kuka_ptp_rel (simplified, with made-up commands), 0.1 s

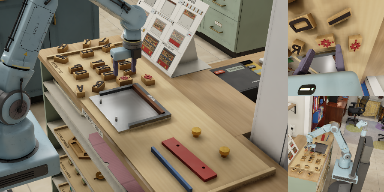R joints -20 24 -18 106 -7 60 74, 527 50 61, -1 0 -100, 100 -4 -1, 59. Torso joints 399. Camera -199 -1320 860, 43 75 -51, 88 -48 3

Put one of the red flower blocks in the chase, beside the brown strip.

PTP_REL {A1 -0.08, A2 0.42, A3 0.10, A4 0.71, A5 0.67, A6 -1.36, A7 0.35}
